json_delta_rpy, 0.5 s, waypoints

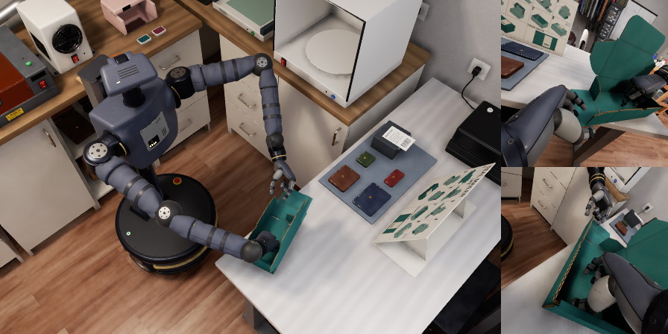R 676 -87 818, 0 0 -100, -8 100 0, 35, tips 15 12 124, 15 80 125, 6 44 74, -10 40 66, -22 39 60. L 603 132 842, 10 -84 -53, -99 -12 -1, 23, tips 15 -21 124, 15 -73 125, 7 -44 74, -9 -40 66, -21 -39 60. Base. Camera 1077 -697 2418, -34 46 -82, 82 57 -1

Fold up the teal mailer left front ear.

{"right": {"position": {"x": 1.6, "y": -1.1, "z": -10.5}, "rotation": {"roll": -0.3, "pitch": 0.5, "yaw": -0.1}, "grip": 0.43, "thumb": {"thumb_x": -0.9, "thumb_y": -1.1, "thumb_z": -0.5}, "index": {"index_x": -0.5, "index_y": 11.1, "index_z": 0.0}, "middle": {"middle_x": -0.1, "middle_y": 0.3, "middle_z": 0.1}, "ring": {"ring_x": 0.0, "ring_y": -0.1, "ring_z": 0.0}, "little": {"little_x": 0.5, "little_y": 0.5, "little_z": -0.4}}, "left": {"position": {"x": 45.1, "y": -29.5, "z": 0.0}, "rotation": {"roll": 0.0, "pitch": 0.3, "yaw": -0.1}, "grip": 0.23, "thumb": {"thumb_x": 0.5, "thumb_y": -0.3, "thumb_z": 0.1}, "index": {"index_x": -0.1, "index_y": 0.2, "index_z": 0.0}, "middle": {"middle_x": -0.1, "middle_y": 0.7, "middle_z": -0.6}, "ring": {"ring_x": -0.1, "ring_y": 0.0, "ring_z": 0.0}, "little": {"little_x": 0.2, "little_y": 0.0, "little_z": 0.1}}}
